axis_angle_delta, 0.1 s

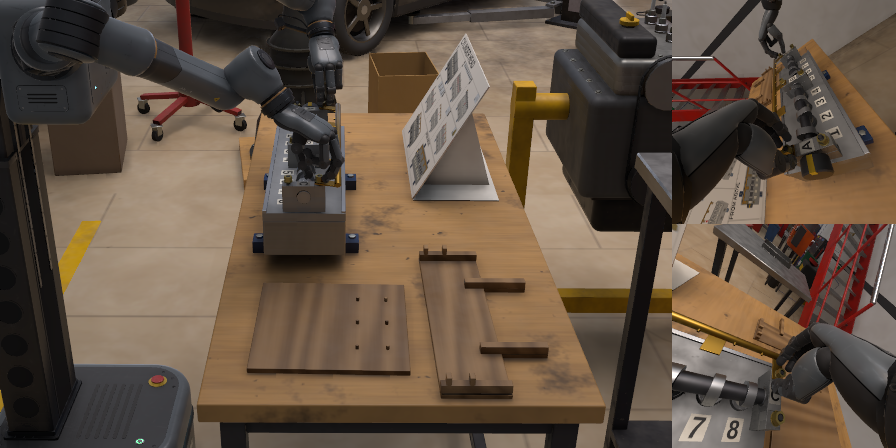R 577 -267 191, 6 -2 -100, 96 -29 7, 21, tips 17 28 123, 25 66 125, 6 65 124, -13 41 67. L 575 150 193, 1 -6 -100, -26 96 -6, 21, tips 17 -28 123, 25 -65 124, 6 -65 124, -13 -40 66. Base. Camera 618 -1826 865, 0 89 -45, 100 1 0

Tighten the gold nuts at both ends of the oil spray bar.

right position: 0.0 -0.1 0.0; rotation: 0.02 -0.01 1.00 23.2; gripper: 2.1; thumb: 0.0 0.1 0.0; index: 0.0 0.0 0.0; middle: 0.0 0.1 0.1; ring: 0.0 -0.1 -0.1
left position: 0.0 -0.1 0.0; rotation: -0.01 -0.03 1.00 15.0; thumb: 0.0 0.0 0.0; index: 0.0 0.0 0.0; middle: 0.0 0.0 0.0; ring: 0.0 0.0 0.0
base: 0.0 0.0 0.0
